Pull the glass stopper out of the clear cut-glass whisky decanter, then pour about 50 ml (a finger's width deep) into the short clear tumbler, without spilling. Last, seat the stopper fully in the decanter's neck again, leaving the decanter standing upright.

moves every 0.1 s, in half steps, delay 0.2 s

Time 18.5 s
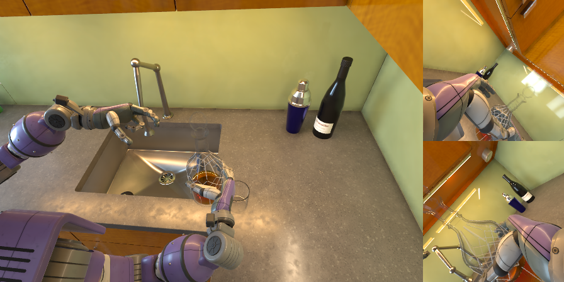C545 R485642360434506575575500566096t514490623i520605624m503600625r487601622e435679305 L448608373576526440438500422078t515500625i524407626m506407625r490460566e332633367

R448562495500484500500e452500486
R458548495500488500500e462496497
R468538498500492500500e472496499
R478524500500494500500e482496507
R487510499e492498509
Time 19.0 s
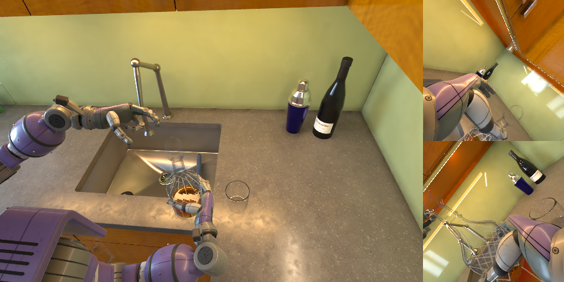C545 R469659359423504563563499577096t513490623i520605624m503600625r487601622e420679301 L448608373576526440438500422078t515500625i524407626m506407625r490460566e332633367

Re498498506
hold
hold
hold
hold
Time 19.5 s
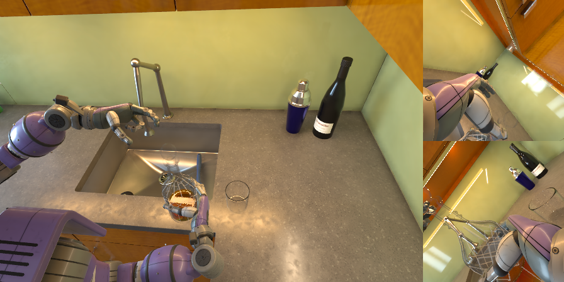C545 R466663359421504561561499579096t513490623i520605624m503600625r487601622e418678302 L448608373576526440438500422078t515500625i524407626m506407625r490460566e332633367

R500496500
hold
hold
L515506485t500499500i500502500m500503500
L534512471t500493500i500508500m500505500
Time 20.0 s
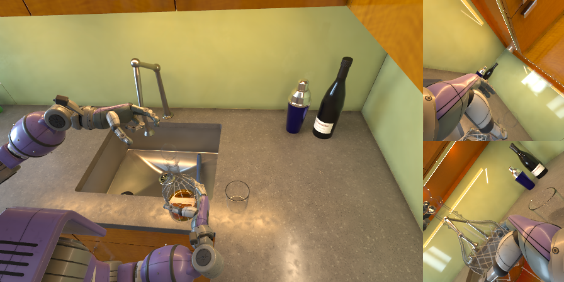C545 R466663359421504561561499579096t513490623i520605624m503600625r487601622e418678302 L448608373576526440438500422078t515500625i524407626m506407625r490460566e332633367

L549516460t500490500i500510500m500505500
L555518456i500504500m500505500
L553518457t500497500i500503500m500505500
Rt503535501i499469505m501478500r501488502 L546516463t500501500i500501500m500501500
L534512471t500492500i499506500m500504500r500500498
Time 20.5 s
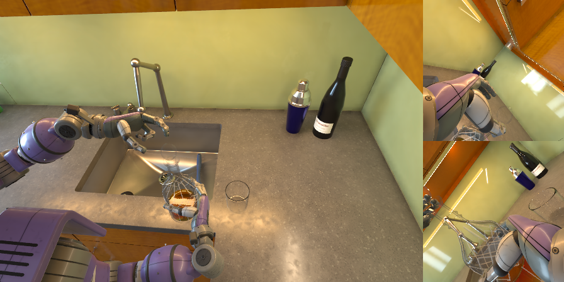C545 R466663359421504561561499579096t513490623i520605624m503600625r487601622e418678302 L458611365576526440438500422063t515491625i524415626m506413625r490460566e340635366

L524508480t500500499i500501500m500501500r500500499
L511504489t500494500i500503500m500505500
Rm502479499r502490501 Lt500503500i500498500m501500500r500500501
Li500498500m500499500
Lm500498500
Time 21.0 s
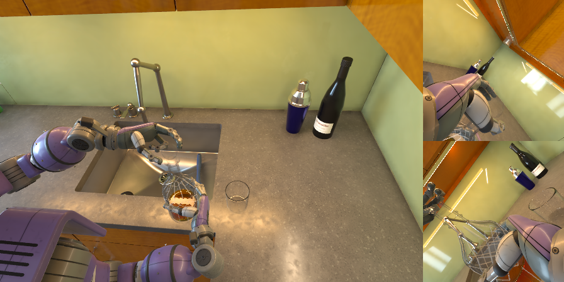C545 R466663359421504561561499579096t514490623i519606624m502600626r486600622e418678302 L466614359576526440438500422055t515488624i524419626m506418625r490460565e347637364

hold
hold
Lt500495500i500505500m500505500
hold
Li500505500m500505500
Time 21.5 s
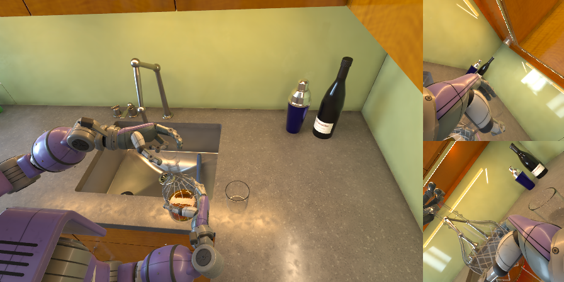C545 R466663359421504561561499579096t514490623i519606624m503600626r486601622e418678302 L466614359576526440438500422058t515490625i524417626m506417625r490460566e347637364

Lt500496500i500505500m500505500
Rt501535501i501466505 Lt500496500i500505500m500505500
Lt500496500i500505500m500505500
Lt500496500i500506500m500505500
Lt500495500i500506500m500505500
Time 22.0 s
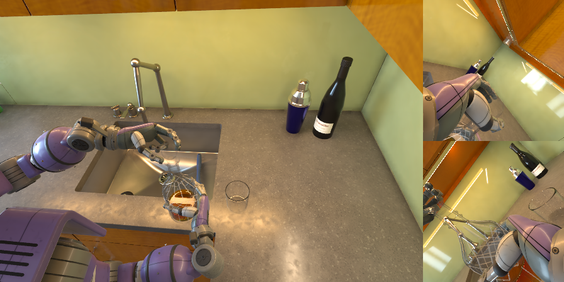C545 R466663359421504561561499579096t514490623i519606624m503600626r486601622e418678302 L466614359576526440438500422043t515483625i524425626m506425625r490460566e347637364

Lt500495500i500506500m500505500
Lt499500500i500506500m500500499
Lt500492499i500503499m500503499r500500499
Lt501484497i499505498m500506498r500500497
Lt501481496i499506498m500508498
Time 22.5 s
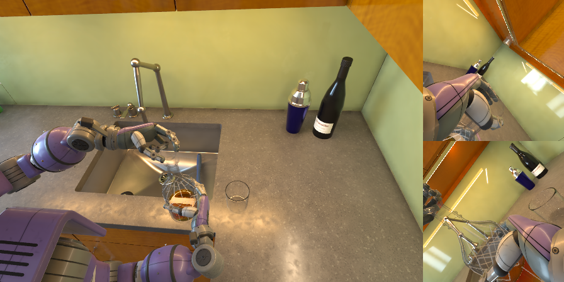C545 R466663359421504561561499579096t513490623i520604624m503600626r487601622e418678302 L466614359576526440438500422035t515481625i524432626m506430626r490460566e347637364

Lt501486497m500506498r500500497
L501498498t500486497i499508498m500508498r500500497
hold
Lr500500497
Lt500484496
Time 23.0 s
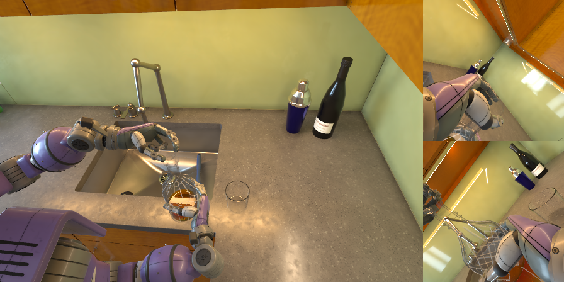C545 R466663359421504561561500579096t513490623i520604624m503600626r487601622e418678302 L466614359576526440438500422032t516478625i524432625m506430625r490460562e347637364

L498500499t501482496i499509498m500508498r500499497
Lt501480495m500509497
Li499510498m500510497r500499498
L498500499r500499498
Rt503536501i499469504r501489502
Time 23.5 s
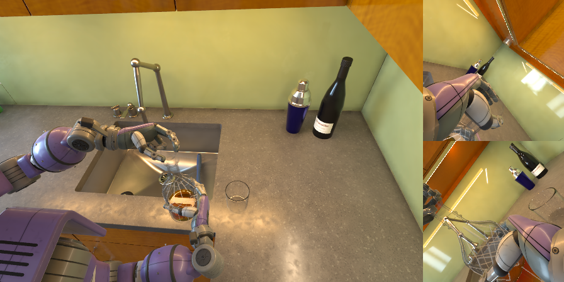C545 R466663359421504561561499579096t513490623i520604624m503600626r487601622e418678302 L466614358576526440438500422032t516478625i524433625m506431625r490459558e347637364

hold
hold
L498488499
L499476497e501480509
L499460497
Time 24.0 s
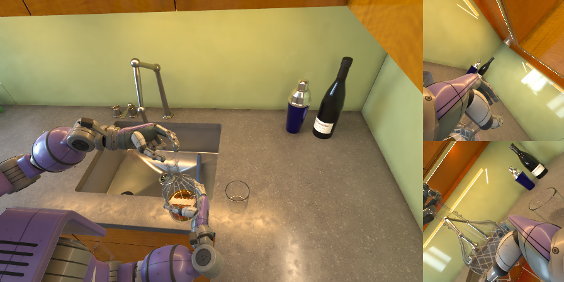C545 R466663359421504561561499579096t513491623i519604624m503600626r486601622e418678302 L466614359576526440438500422032t516478625i524433626m506431625r490458556e347637364

L496450500t502480495m499511496r500499500
L485442509
L472440521
L451460538
R500496500 L436484549
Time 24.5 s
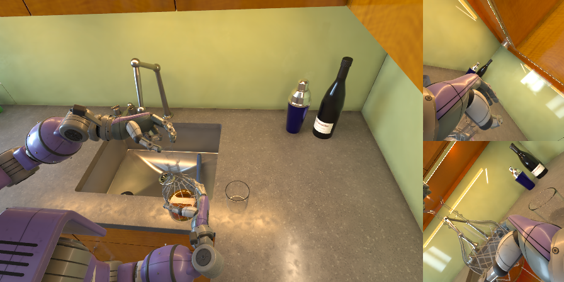C545 R466663359421504561561499579096t514491623i519604624m503600626r486601622e418678302 L465604359576526440438500422029t515477624i524434625m506431625r490457556e348630367

R505486498499500497500e510506491 L430498553
R512472497e521506491 L430498553
R520456493499502497500e532506492 L439500546
R526444494500502496500e544510477 L449500539
R534434492499502493500e566512456 L460500529
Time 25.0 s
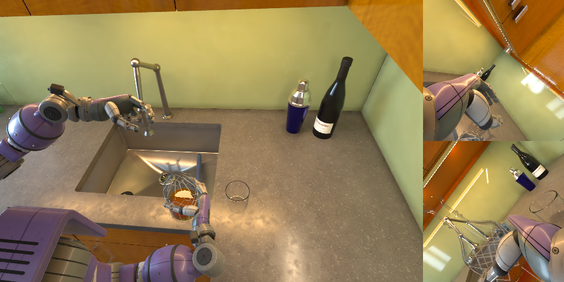C545 R467662359421505561561499579096t514491623i519604624m503600626r486601622e420679301 L451599371576526440438500421029t515477624i524434625m506431625r490457556e335628369

R543422490499504491500t501536501r501491501e588510442 L469498522
R557422487500508489500e597502450 L485498511
R572430485498512484500e599492477
R586448482497516477500
R591470480497518471500
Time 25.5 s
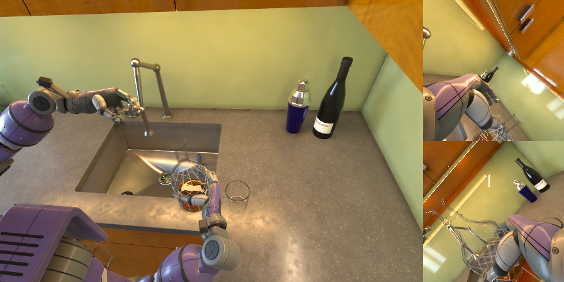C545 R478644357424511564564496577096t514491623i519604624m503600626r486601622e439681290 L439599379576526440438500422029t515477624i524434625m506431625r490457556e328629368

R594484479498520469500
R594488479498522469500
R591492480495520470500e547482496
R590492482495520470500
R591492480496520468500 Li498509497
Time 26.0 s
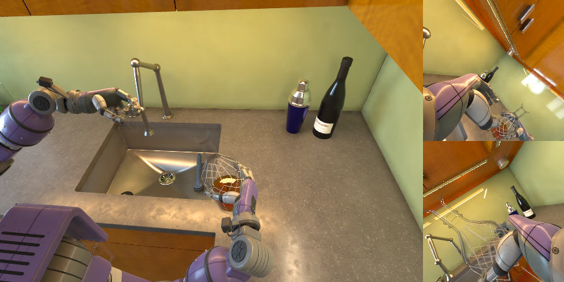C545 R503637352440531574572481566096t514491623i519604624m503600626r486601622e459676287 L440599379576526440438500422029t515477624i524434625m506431625r490457556e328629368

R584496481496520468500 L498500499
R577504483496522468500
R563514485495522470500
R549530488494520467500
R537540490494520467500t498536500i501470504r501491501
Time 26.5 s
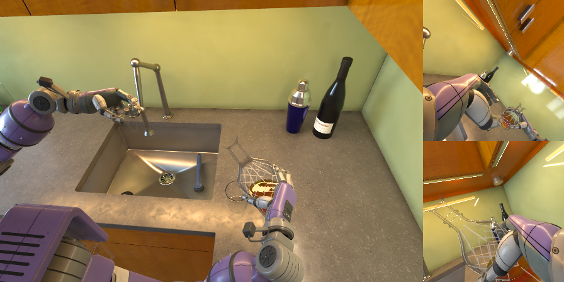C545 R527638347465547581575462554096t515490623i519604624m503600626r486600622e469672285 L440599379576526440438500422029t515477624i523435625m505431625r490457556e328629368

R527548492496520468500
R525548493496520468500e459520511
R525548493495520470500e460518513
R525548493494520469500e462514512
R523546492492518466500
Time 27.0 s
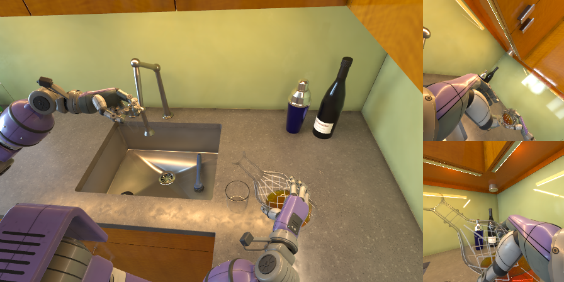C545 R539650345496556583571443542096t516491623i519604624m503599626r487600622e462675285 L440599379576526440438500422029t515477624i523435625m505431625r490457556e328629368

R520542493492516466500
R515528495490510467500
R510518496485506468500
R506506496483504469500t495536500i501470504m502480499r501491501
R502500496484502471500
